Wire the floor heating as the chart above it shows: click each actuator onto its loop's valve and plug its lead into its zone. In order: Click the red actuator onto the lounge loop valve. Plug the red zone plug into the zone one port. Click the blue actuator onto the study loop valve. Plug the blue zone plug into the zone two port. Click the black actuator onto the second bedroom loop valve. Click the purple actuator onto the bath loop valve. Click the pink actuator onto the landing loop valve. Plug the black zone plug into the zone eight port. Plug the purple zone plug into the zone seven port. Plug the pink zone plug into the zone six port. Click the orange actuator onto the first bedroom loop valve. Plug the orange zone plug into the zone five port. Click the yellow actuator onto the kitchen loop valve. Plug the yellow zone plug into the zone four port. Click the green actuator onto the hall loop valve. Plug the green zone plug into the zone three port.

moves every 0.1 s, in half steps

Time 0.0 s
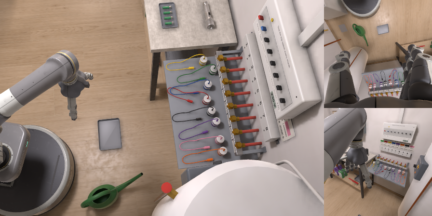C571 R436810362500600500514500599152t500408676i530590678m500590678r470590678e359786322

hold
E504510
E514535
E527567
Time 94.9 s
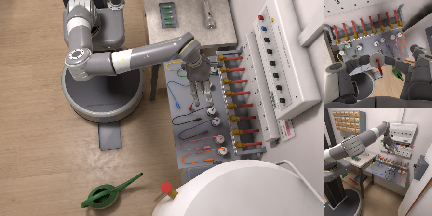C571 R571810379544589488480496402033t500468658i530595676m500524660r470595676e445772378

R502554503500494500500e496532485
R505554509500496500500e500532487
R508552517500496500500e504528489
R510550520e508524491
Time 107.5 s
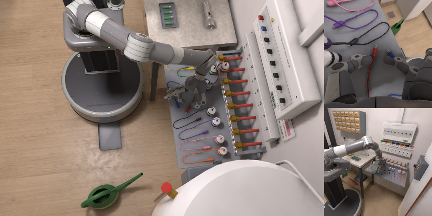C571 R562892381477580445405494531028t500473658i530624657m500524660r470624657e498781403

R502526473
R496524482
R495524491
R498522497
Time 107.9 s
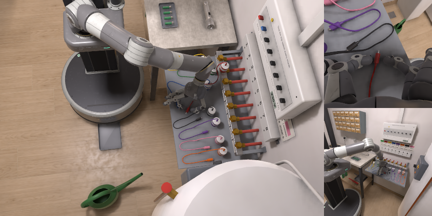C571 R562897377478580445405495531028t500473658i530624657m500524660r470624657e498785401

R500514500
hold
Rm500501501
hold
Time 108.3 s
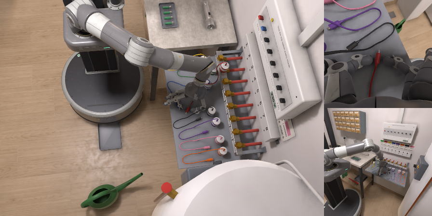C571 R563898377477580445405494530027t500474657i530624657m500524659r470624657e499786401

Rt500504500m500497501
Rt500505501
Rm500496501
Rt500503501m500496501
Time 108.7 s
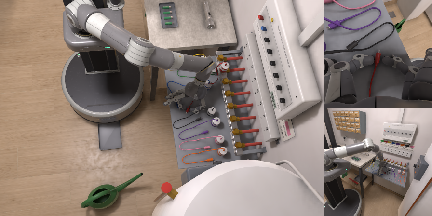C571 R563898377477580445405494531020t500478658i530624657m500521660r470625657e499786401

Rt500503500m500496500
Rm500495500
Rt500502501m500495500
Rt500502501m500495500r500499501
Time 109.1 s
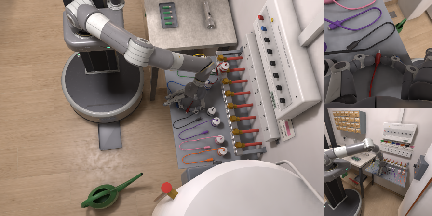C571 R563898377478580445405495530012t500480657i530624657m500516660r470626656e498785401

Rt500502501m500495500
Rt500503501m500495500
Rt500501499i500499501m500495497r500498502
Rt500509495i500495505m500484489r500494505
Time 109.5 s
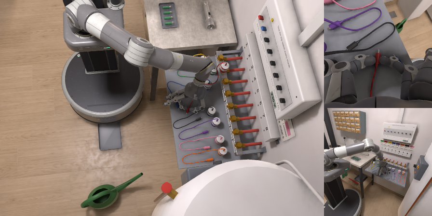C571 R563898377478580444405495530008t500481656i530624657m500513660r470626656e498785401

Rt500515491i500493506m500474481r500493506
Rt500517491i500492506m500472480r500493506
Rt500518490i500492506m500471479r500493506
R497508500i500492506m500470479r500493506
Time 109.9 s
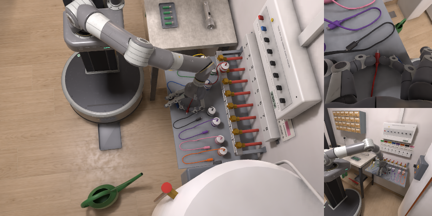C571 R562898377478580445405495530007t500482656i530614665m500512660r470624657e498785401

R497506500i500492505r500493506
R497496500t500518490i500492505m500470478r500493506
R496484501i500492505r500492506
R494472505i500492505m500470477r500492506
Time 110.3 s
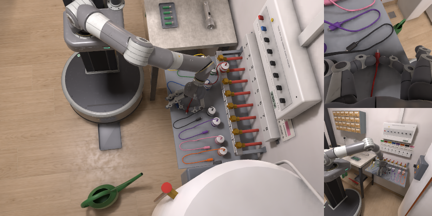C571 R562896377478580445405494530007t500483657i530605672m500512661r470618662e498784401

R489466511i500492504r500492506e487474500
R487466513t500515491i500494503m500474480r500492505e486474498
R489472511t500512494i500493503m500478485r500492505
R493484508t500509496i500492503m500483489r500492505
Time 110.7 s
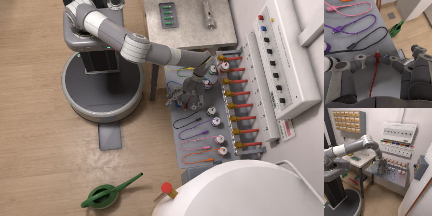C571 R559889379478580444405495530007t500483657i530596676m500512661r470608669e495778401

Rt500508496i500495502m500485490r500492505
Rr500492505
Ri500501500r500491504
R498500501m500486491r500491504
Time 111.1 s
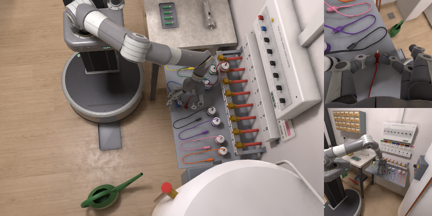C571 R559889380478580444405495530006t500482658i530593677m500512660r470598674e495777401

R498496501
R500480500500496500500
R500458500500492500500i500501499r500499501
R498436501501486502500
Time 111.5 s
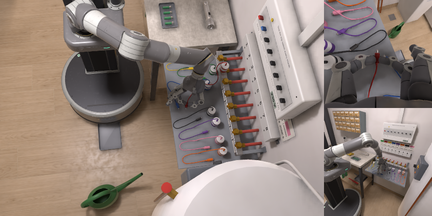C571 R559884380480580444404495527006t500482658i530593677m500512660r470594676e493774402

R498422504501482502500e462450500
R499416506501478502500t500510494m500485490e459448499
R500414510501474504500t500512493m500482488r500501500e457448503
R502414519501468507500t500513492m500479486e459450507
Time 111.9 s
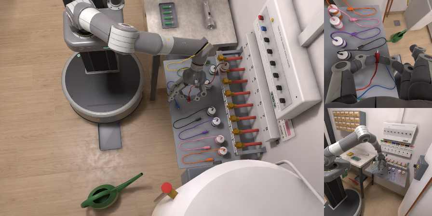C571 R559864382490580441401492507006t500482658i530594676m500512660r470595676e484762402

R505418526500460513500t500515490m500476483e461454508
R508424537498452517500t500517489m500474481e466462509
R511436550498446520500t500519487m500471478e471470508
R515456557495442522500r500499500e485482507
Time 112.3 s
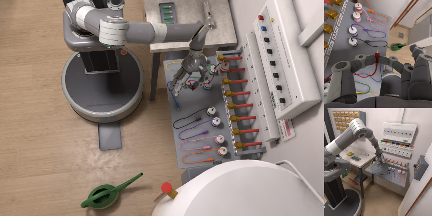C571 R562848391503579439407479469006t500482658i530594676m500512660r470595676e476753404

R515476562491442525500t500521487m500469478e499494506
R518492565489442524500e509502505
R520498568485442522500e515506506
R523496571483442521500e518508506
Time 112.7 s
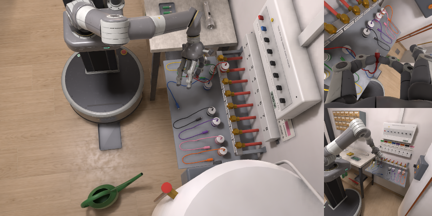C571 R566846404515575435431461439006t500483659i530594676m500511661r470594677e477753405

R527494570482444519500e521508507
R537490573480444516500e525512509
R547486575477444513500e530516509
R559480571476446509500e531520506
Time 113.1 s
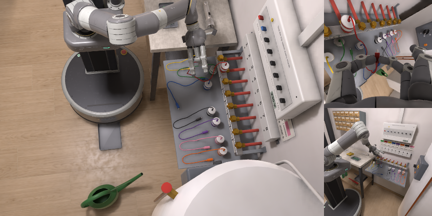C571 R577843422537566435473441424006t500483659i530594676m500511661r470594676e483755407

R567476559477448506500e526524500
R570476550478448505500e518528491
R571474541478450502500e514532482
R569476530482458499500e514534482
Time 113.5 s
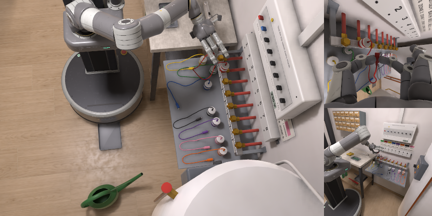C571 R593837433558557443504427432006t500483659i530594676m500511661r470594676e488761406

R566482522485466497500e514532486
R557492514492480496500e516528495
R545496508498492497500e520522502
R525500503t500521485
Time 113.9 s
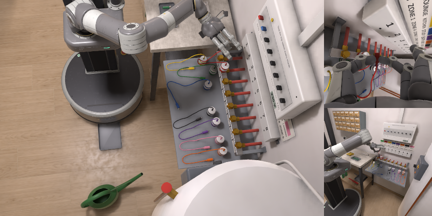C571 R605835436566553447512423437006t500483659i530594676m500511661r470594676e492767406

Rt500520486m500471479
Rt500518487i500499501m500474481r500499500
Rt500515490i500496502m500478486r500496502
Rt500511492i500495502m500484490r500495502
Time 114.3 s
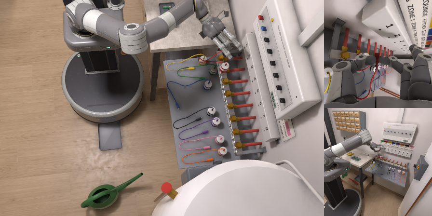C571 R605835436566553447512423437006t500483659i530592677m500511661r470592677e493768406

Rt500511493i500498501m500485491r500498501
Ri500501499r500501499
R503500500
R517498502501502502500i500503499r500503499
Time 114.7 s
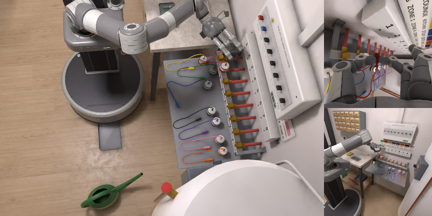C571 R605835436566553447512423437006t500483659i530592677m500512661r470592677e493768406

R532498505500506503500
R543498509499508506500
R547498508499508506500e540520535
R545496505498508504500e538524532
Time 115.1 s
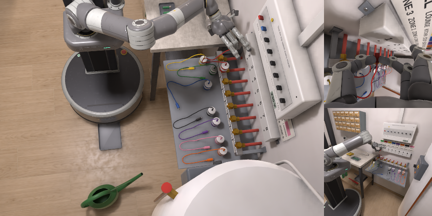C571 R615835437560556443511424436006t500483659i530594677m500512661r470594677e500771412

R541498506500506503500
R531498506
R520498502r500501500
R508498501499500498500
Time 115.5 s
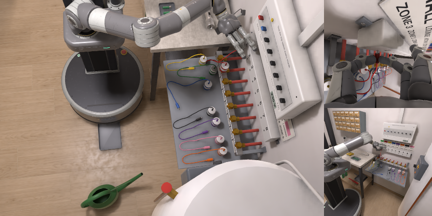C571 R621835438559556442510424436006t500483659i530594677m500512661r470594677e506774417

R504500502t500513491m500482488
R501500502500500500500t500512492m500483489r500499500
Rt500511493m500485491
hold
R497500500
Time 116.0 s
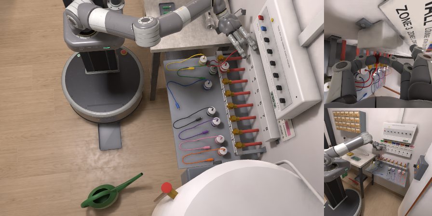C571 R621835438559556442510423436006t500483659i530594677m500512661r470594677e506774418

R488500497
R476500496r500501500
R466498496e482488484
R461498495
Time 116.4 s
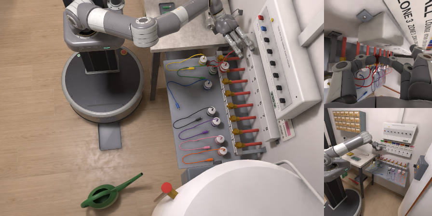C571 R618835438559556442510423436006t500483659i530594677m500512661r470594677e503772415

R454500493
R447500491
R443498492t500512492m500483490e468476479
R441500493t500514491m500480488e470478481
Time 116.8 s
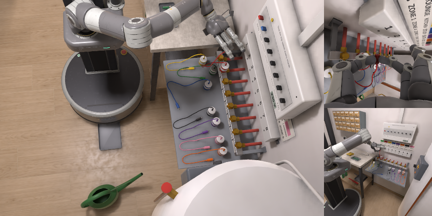C571 R605835436559556442510423436006t500483658i530594677m500512661r470595677e496766411

R439500490501506502500t500516490m500477485e470472491
R436502487505514503500t500517488m500474482e473468501
R448502482511530507500t500519486m500472479e490470520
R463504476517548509500t500521485m500469476e511476537
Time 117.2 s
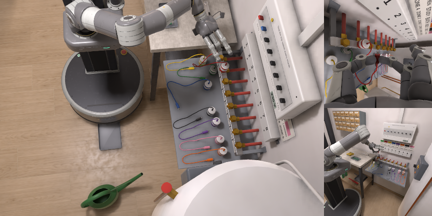C571 R592835433551559438504426433006t500483658i530594677m500512662r470595677e491760411

R476508473523556510500e522484541
R482512468523558507500e523494535
R479522458523558507500e521506524
R476532450524556504500e516512508
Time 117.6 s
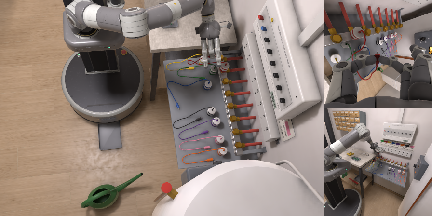C571 R586839425520573434476439425006t500483659i530594677m500512662r470595677e495758417

R474540441524556501500e508516491
R469546435526556500500e502520480
R467552429526556497500e495524468
R466554428523554494500e489526460
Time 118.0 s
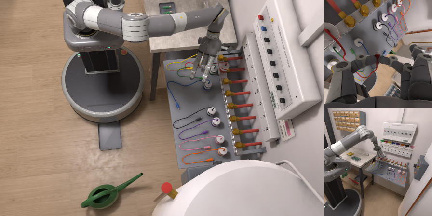C571 R579849412494585447444453432006t500483659i530594677m500512662r470595677e495762413

R466556428522554493500
R467556429524552491500
R468556434524550489500
R468556436520550487500
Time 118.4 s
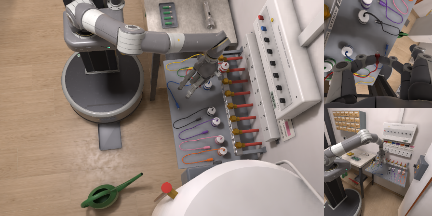C571 R571862397483593468417469454006t500483659i530594677m500512662r470595677e490768403

R469558445519550485500e464530447
R474558451519550482500e458530447
R477558462517552479500e457526452
R482558474514550479500
